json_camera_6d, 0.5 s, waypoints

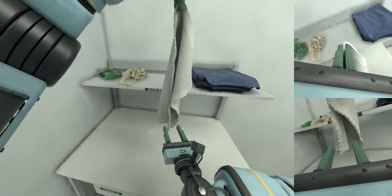R 101 127 430, -10 -55 83, 100 -5 9, 46. L 96 -279 314, 26 9 96, 75 60 -26, 3. Base. Head 12 26. Camera 1440, 0 -90 -43
{"right": {"position": [0.101, 0.127, 0.430], "rotation": [0.005, -0.836, -0.548, 0.995, -0.050, 0.085], "gripper": 0.046}, "left": {"position": [0.096, -0.279, 0.314], "rotation": [0.601, -0.794, -0.092, 0.755, 0.602, -0.262], "gripper": 0.003}, "base": [0.000, 0.000, 0.000], "head": [0.202, 0.449]}

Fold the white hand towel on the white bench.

{"right": {"position": [0.100, 0.118, 0.447], "rotation": [0.005, -0.838, -0.546, 0.995, -0.052, 0.089], "gripper": 0.046}, "left": {"position": [0.096, -0.279, 0.315], "rotation": [0.600, -0.794, -0.094, 0.755, 0.601, -0.261], "gripper": 0.000}, "base": [0.000, 0.000, 0.000], "head": [0.203, 0.449]}
